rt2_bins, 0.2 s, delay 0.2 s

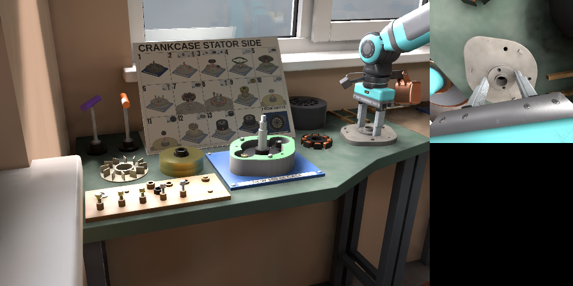R 332 -422 27, 0 0 -100, 45 -89 0, 57. Base. Camera 611 690 396, 14 -92 -36, -99 -14 -1

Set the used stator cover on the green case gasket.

0 128 130 141 128 128 128 147 128 128 128
